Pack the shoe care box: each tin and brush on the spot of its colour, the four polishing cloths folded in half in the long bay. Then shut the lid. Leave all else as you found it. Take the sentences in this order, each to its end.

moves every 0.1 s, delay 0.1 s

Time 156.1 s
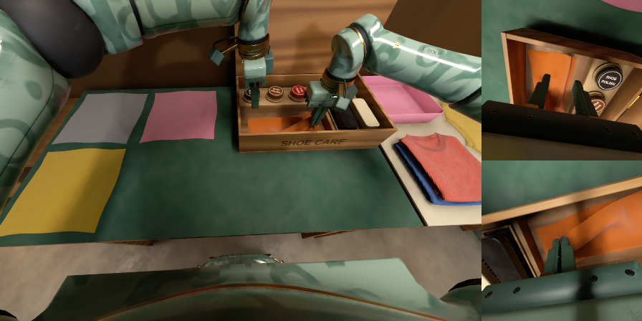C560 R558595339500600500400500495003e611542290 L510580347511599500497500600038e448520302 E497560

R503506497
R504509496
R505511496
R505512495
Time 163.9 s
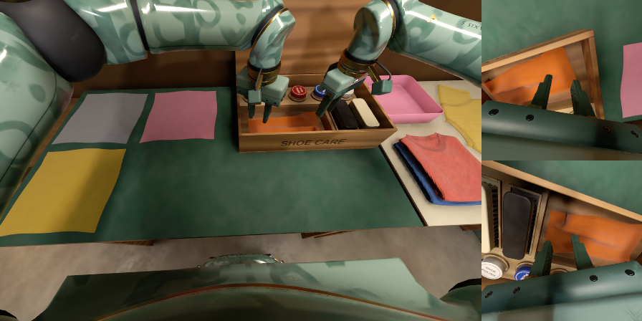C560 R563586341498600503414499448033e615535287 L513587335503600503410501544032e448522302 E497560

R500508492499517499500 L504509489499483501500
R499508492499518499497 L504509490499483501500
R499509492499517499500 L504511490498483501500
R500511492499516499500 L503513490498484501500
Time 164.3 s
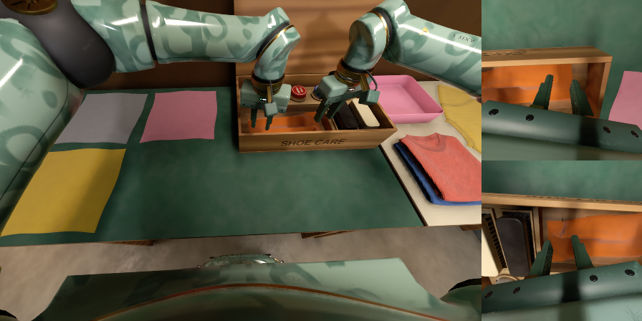C560 R563590338499600501404500472029e615538287 L515591331501600501402501519029e449525302 E497560

R500515493499514499500 L503518491499486500500
R500518495499511499500 L503522492500489500500
R500516497500507500500 L502520494500493500500
R500510498500504500500 L501513496500496500500
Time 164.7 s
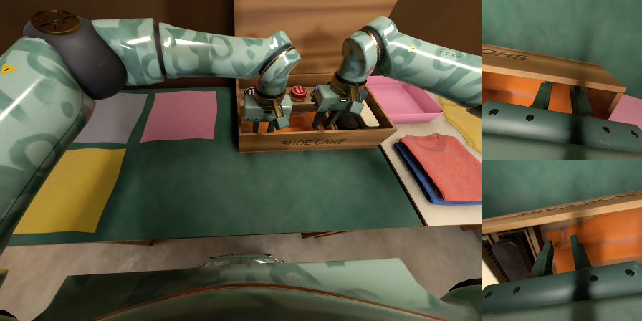C560 R563596335501600499400501492030e616542286 L516598328500600500400500499029e450530303 E497560

R500504498 L500506498
hold
hold
hold
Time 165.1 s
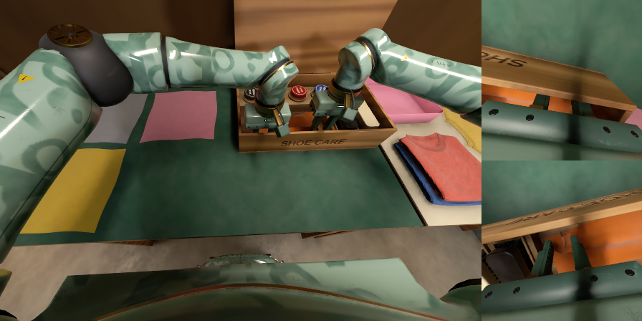C560 R563599335501600499400501495030e616543286 L516602327500600499400500495029e451532303 E497560

R499502499 L500500499
R499505499 L500503500
R500510499 L500506500
R501513499 L499508500
R500511499 L500507499
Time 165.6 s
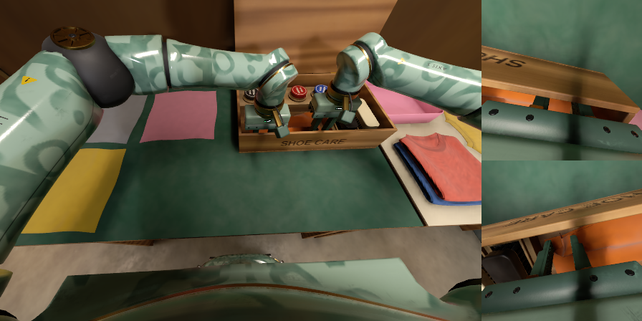C560 R563602334501600499400501495030e616545286 L516604327500600499400500495029e451533303 E497560

R500507499 L500505499
R500503499
hold
hold
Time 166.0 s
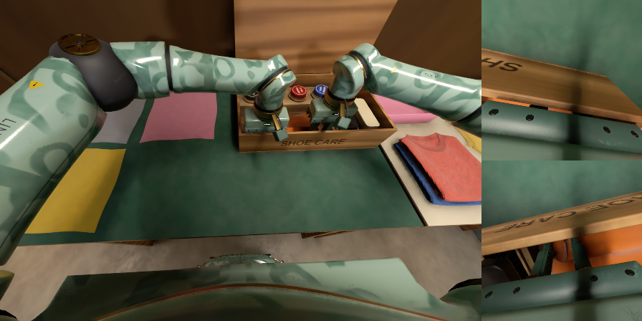C560 R563605334501600499400501495030e616546285 L516606327500600499400500495029e451534303 E497560

R500499500500500500485
hold
hold
hold
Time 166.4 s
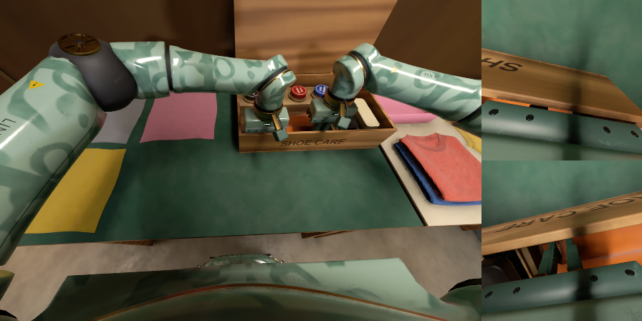C560 R563605334501600499400501495015e616546285 L516606327500600499400500495029e451534303 E497560

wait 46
R499500499500500500493
R499500499500500500493
R500499499500500500495
hold
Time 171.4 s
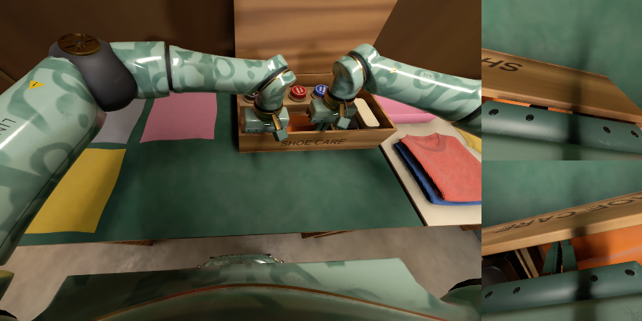C560 R563605334501600499400501495004e615546285 L516606327500600499400500495029e451534303 E497560

R500499500
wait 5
L500500500
L500502500
L500503499
L500503499
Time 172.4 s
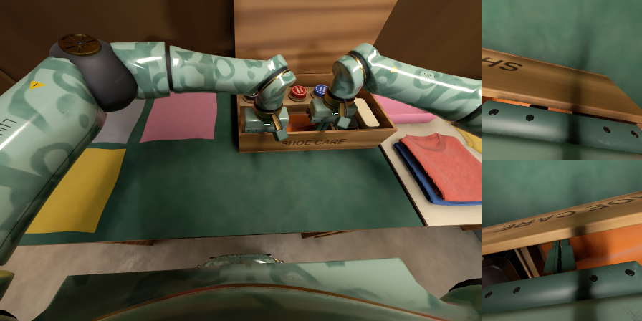C560 R563605334501600499400501495003e615546285 L516606327500600499400500495029e451535303 E497560

L500503499
hold
hold
L501503499
L502503499500500500495
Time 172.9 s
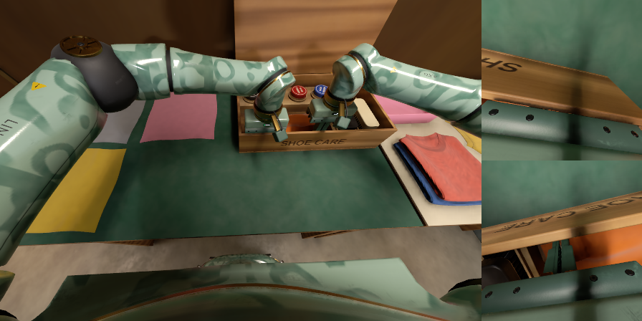C560 R563605334501600499400501495003e615546286 L516607327501600500400501495029e451535303 E497560

L503503499
L503502499499500501493
L503503499
L502503499500500501496
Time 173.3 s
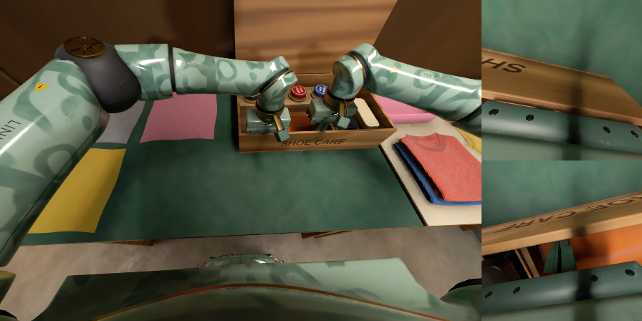C560 R563605334501600499400501495003e615546286 L518607327501600500400500495018e452535303 E497560

L502503499
L502502499500500500495
L503502499
L503503499499500500497
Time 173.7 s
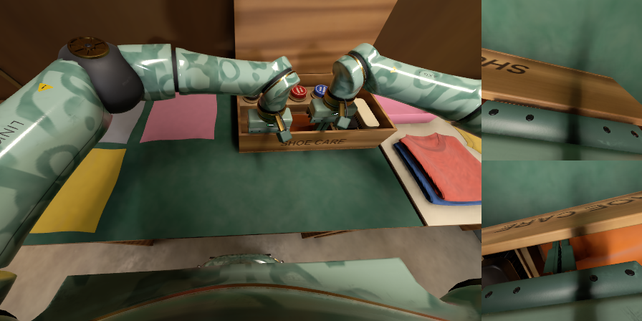C560 R563605334501600499400501495003e615546286 L519607327501600500400501495010e453535302 E497560

L503503499
hold
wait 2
L501502499
hold
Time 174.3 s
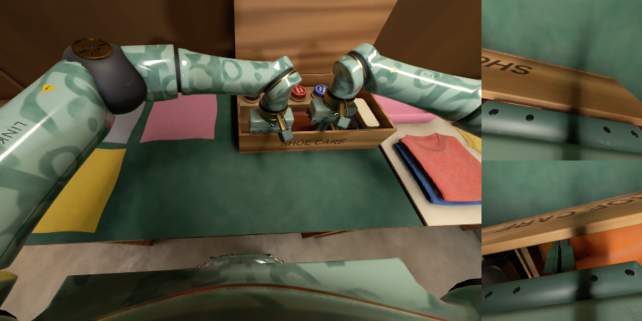C560 R563605334501600499400501495003e616546286 L520607327501600500400501495008e454535302 E497560

L500503499
hold
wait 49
R500498500 L500501500
R500495501 L500497501
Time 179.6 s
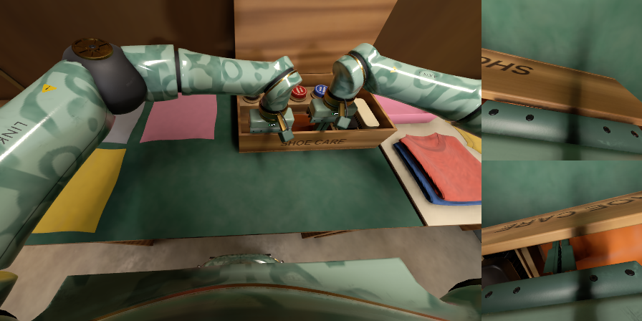C560 R563605334501600499400501495003e615546286 L520607327501600500400501495008e454535302 E497560

R500490503 L500490504
R499485504 L499483507501501500500
R499481507 L499479510502501499500
R499478511 L499478513502500497500
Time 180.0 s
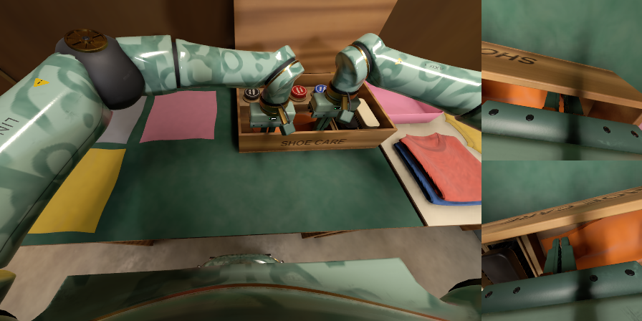C560 R563601336501600499400501495003e615544286 L520602329501600500400501496008e454533302 E497560

R499479513 L499477516502499495500
R499480513 L499477517502499494500
R499480514 L499477518503500493500
R499479515 L499478518503500493500
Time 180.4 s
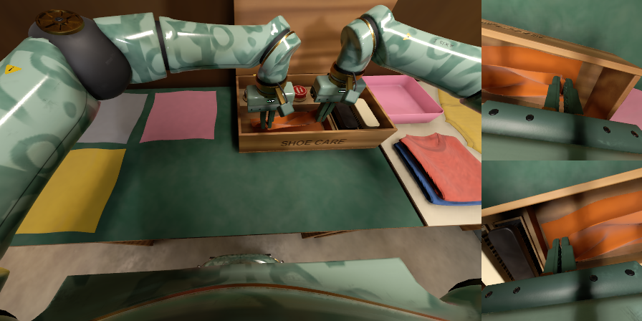C560 R563592341501600499400501495003e613540289 L519592336508600503400508495008e452529302 E497560

R498479517 L499480519503500493500
R499481519 L499481521504499493500
R499483521501500500500 L499483523505499492500
R499486522 L499485524505499491500
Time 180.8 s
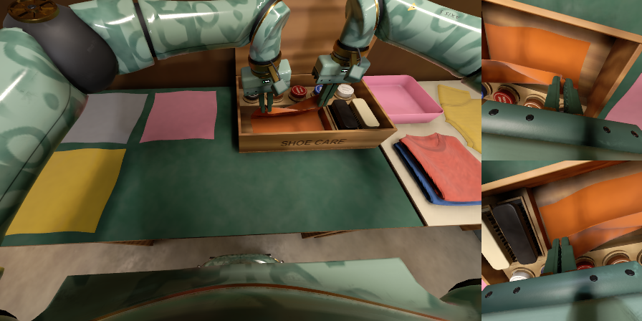C560 R562584349501600499400500495003e608535293 L519584345518598509402518495008e448526303 E497560

R498488523 L498488525504499491500
R498490522 L499490525504499491500
R499491520 L499491523505499492500
R499493517 L499492519504499493500
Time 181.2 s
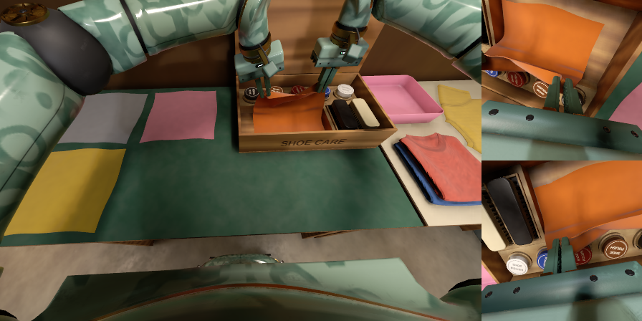C560 R562579358500600499400500495003e601531297 L518579355530594515405531495008e445528303 E497560

R499495512 L499494513503499495500
R500497507 L500496508502499497500
hold
R500499500
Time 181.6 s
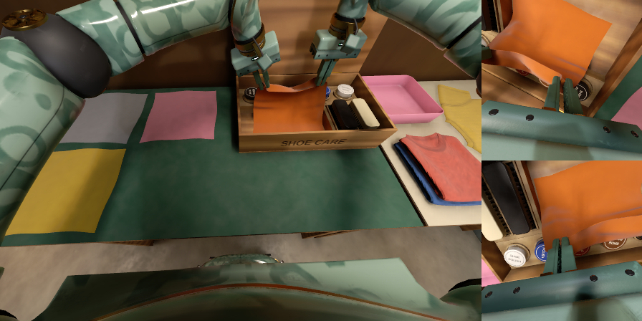C560 R562577363501600500400501495003e596530300 L518577360535592519407537495008e444529303 E497560

hold
hold
L500499500
R500498499 L500498500
R500496498 L500496499
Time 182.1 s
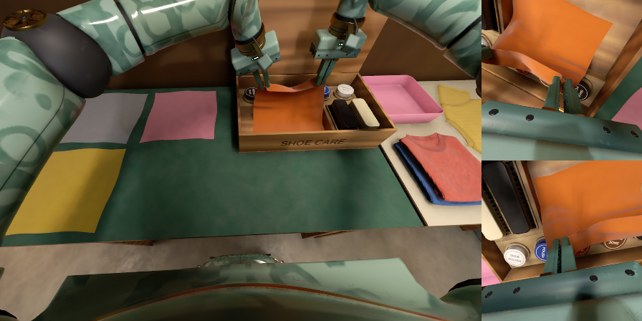C560 R562577363501600500400501495003e596530300 L518577361535592519407537495008e444529303 E497560

R499491497 L499492497
R499486496 L499487496499501501500
R499481495 L498481494499501502500
R499476493 L499476493498501503500
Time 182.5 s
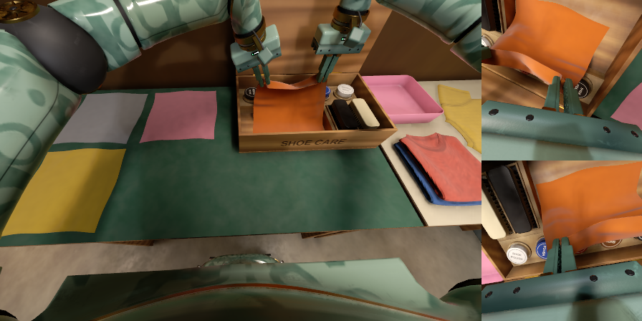C560 R562573362501600500400501495003e597528300 L518573360535592518407536496008e444527303 E497560

R498472492 L498473492498500503500
R498470491 L498471492498500503500
R498470491 L497471491498501503500
R498471489 L498471490497501504500
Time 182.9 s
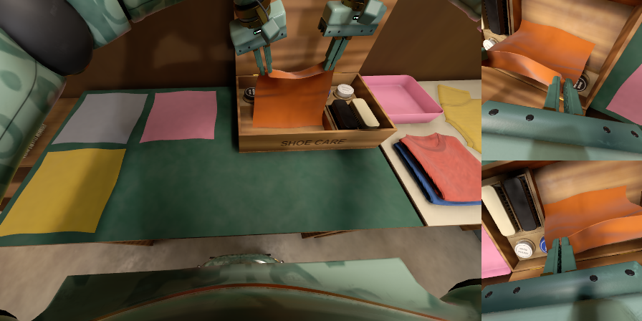C560 R561562359501600500400501495003e597522298 L517562357531594515405532495008e445520302 E497560

R498472486 L498473486497501504500
R498475482 L498475482497501504500
R498478478 L497479478497501504500
R498483474 L498483474496501505500
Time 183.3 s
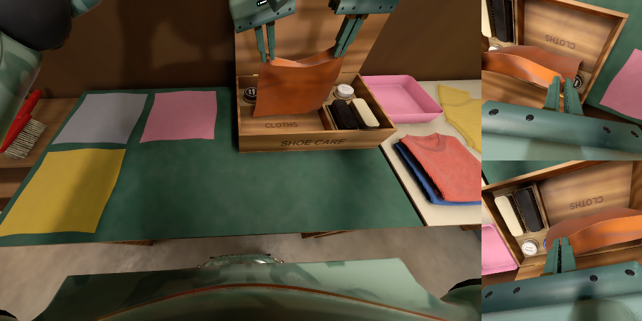C560 R560551353501600500400501495003e599515296 L516551351526596511404527495008e447512300 E497560

R499488472499500500500e514500491 L498488471496501505500
R499492470e515503491 L498492469496501505500
R498495470e515502490 L498495470496501505500
R498495470 L498495471496500505500
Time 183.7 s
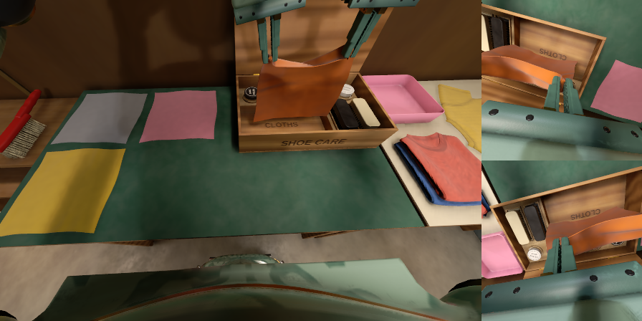C560 R559546341501600500400501495003e605514291 L515547338520598506402520495008e445506297 E497560

R499496472 L499496473497500504500
R499497477 L499497478497501503500
R499498483 L499498484
R499499490 L499499490499500501500
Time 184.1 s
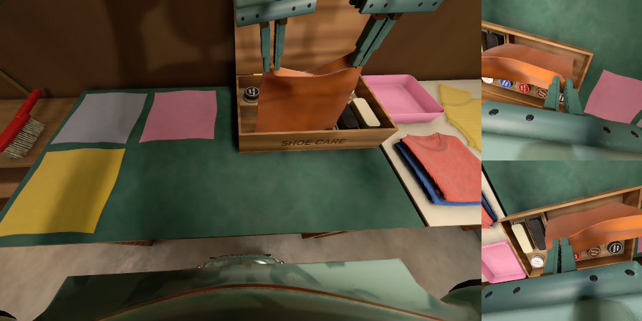C560 R559545331501600500400501495003e610514287 L515545328515599501401515495008e444502296 E497560

R500499494 L499499494499500501500
hold
hold
L500500499
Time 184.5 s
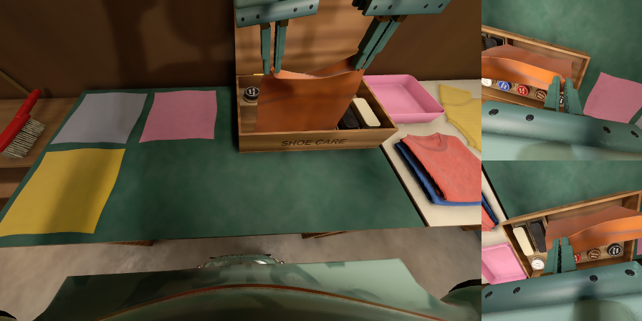C560 R559545328501600499400500495003e612514286 L515545326514599500401514495008e443502296 E497560

hold
hold
hold
hold
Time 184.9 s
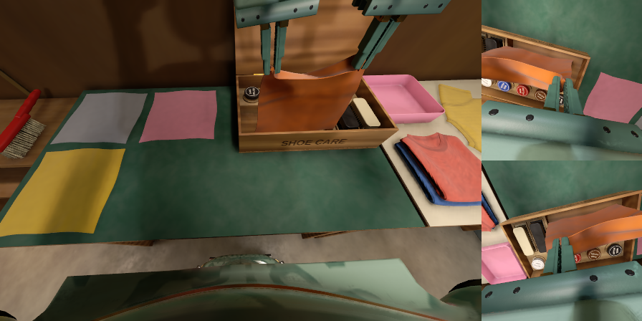C560 R559545328501600499400500495003e612514286 L515545326514599500401514495008e443502296 E497560

hold
hold
hold
hold
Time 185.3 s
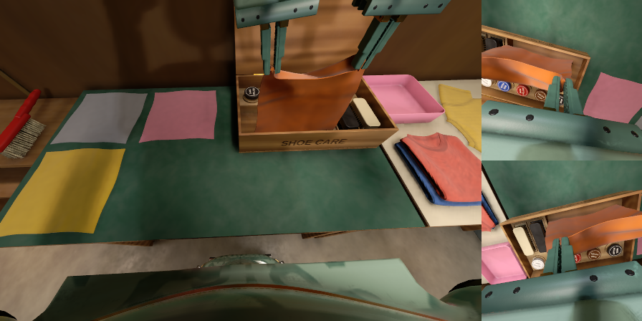C560 R559545328501600499400501495003e612514286 L515545326514599500401514495008e443502296 E497560

hold
R498500498 L499500498
R497501496 L497501496
R494503493 L494502493
R492505491 L492504491
R493509496 L493509496
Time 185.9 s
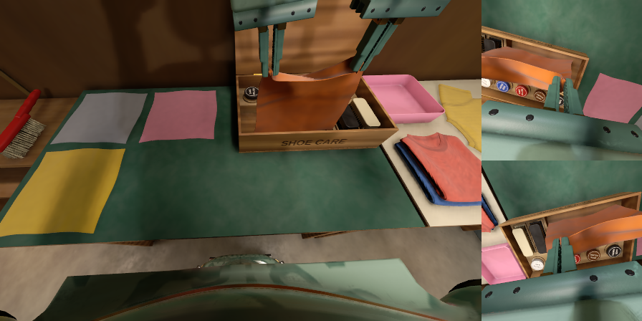C560 R557546327501600499400501495003e612515287 L514546325514599500401514495008e441502296 E497560

R495513503 L495514504
R497516509 L497516510500500500500
R498516512 L498516512501500499500
R499514514 L499514513502500499500
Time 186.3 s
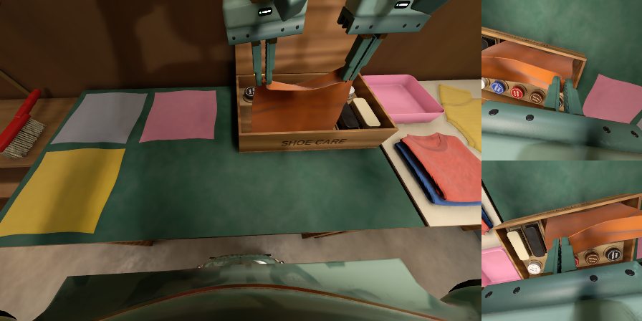C560 R555551328501600499400501495003e611518288 L512551326514599500401514495008e439505297 E497560

R499513515 L499513514503500498500
R499513515 L500512515503500498500
R499513515 L499513515503499498500
R499513515 L499513515503499498500
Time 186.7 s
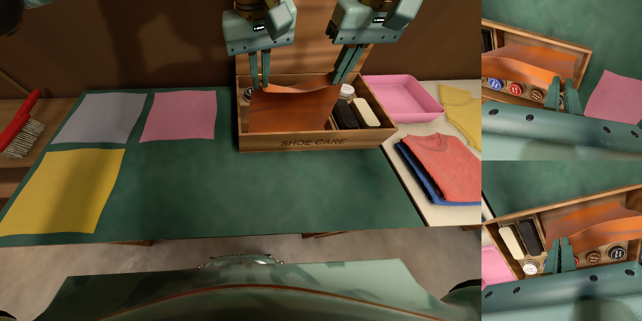C560 R555557334501600499400501495003e609521291 L511557332516599504401516496008e438509299 E497560

R500513515 L499513515503499498500
R500513515 L499513515503500498500
R499513514 L499513515503500498500
R499513515 L499513515503499498500
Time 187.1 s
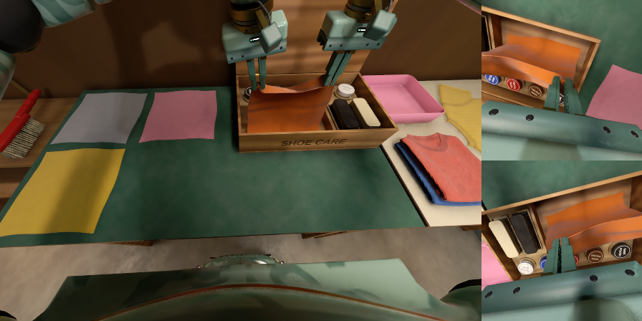C560 R555563341501600499400501495003e606523293 L511563339518598507402519495008e438513300 E497560

R499513515 L499513515503499498500
R499514514 L500514515503500497500
R499513514 L500513515503500497500
R499514514 L499513514503499498500
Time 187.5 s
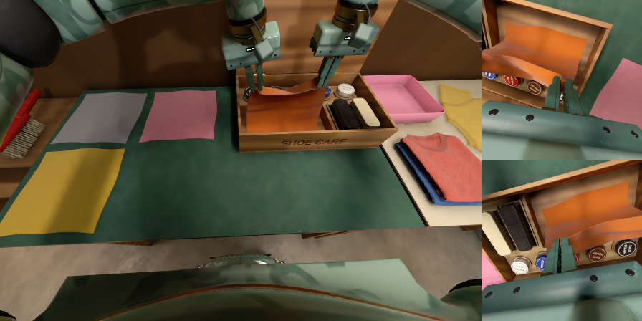C560 R554568347501600499400501495003e603526296 L511569345521597511403522496008e438518301 E497560

R499513514 L499513514503499499500
R499514514 L499514514503499498500
R499513514 L500513514503499498500
R499512513 L499512513
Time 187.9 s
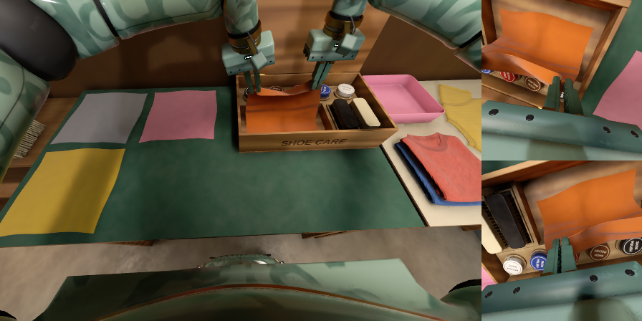C560 R554574353501600499400501495003e599529298 L510575351524596515403525495008e438522302 E497560

R500510511 L500510510502500499500
R500507507 L500506507502500499500
R500503504 L500504504
R499501502 L500501502501500499500
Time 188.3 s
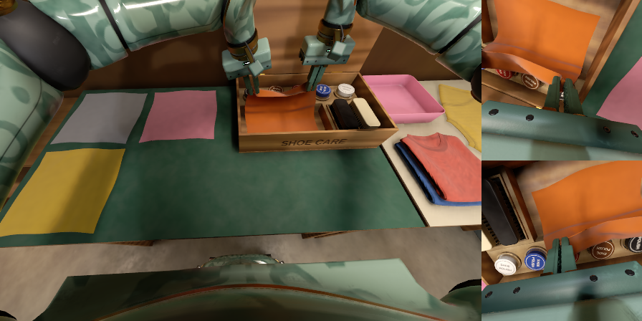C560 R554579358501600499400501495003e596531300 L510579356525595518404526495008e439526303 E497560

R500500500
hold
hold
hold
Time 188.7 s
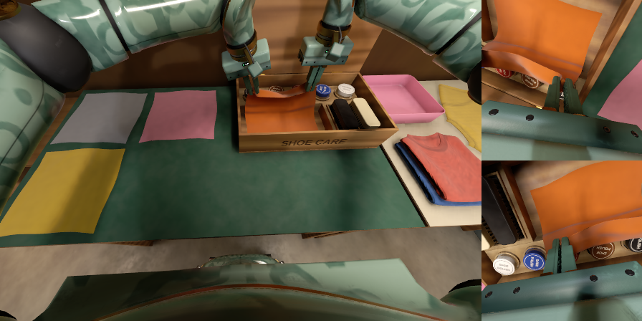C560 R554579359501600499400501495003e595531300 L510580357526595518404527496008e439527303 E497560

hold
R500501500 L500501499
R501504500 L501503499
R502508499 L502508499
R503511498 L502511498
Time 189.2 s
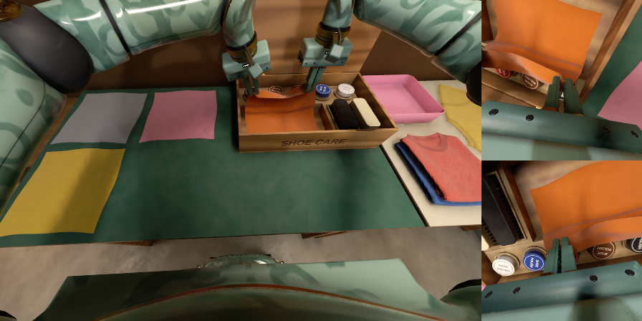C560 R554581359501600499400501495003e595532301 L510581357526595518404527496008e439527303 E497560

R503513494 L503513494499500501500
R503513491 L503513490498500502500
R503512488 L503512487498501503500
R503510486 L503511485497501504500
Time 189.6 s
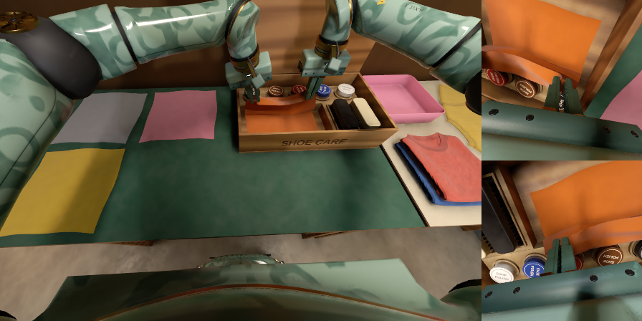C560 R556587356501600499400501495003e599536299 L511587354524596516403525495008e440530303 E497560

R503509485 L503510485497501504500
R503510484 L502509485497501504500
R502510485 L502509485497501504500
R502509485 L502509485496500505500
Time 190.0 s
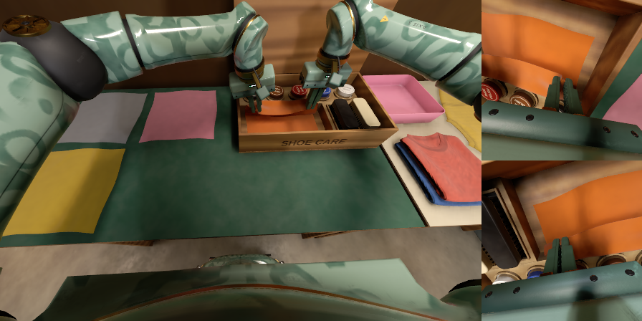C560 R557591350501600500400501495003e603538296 L512591348519597512402520496008e442530303 E497560

R503509485 L502508485496500506500
R503509485 L502507486497500506500
R502508486 L502507486497501505500
R501506488 L501507487497501505500
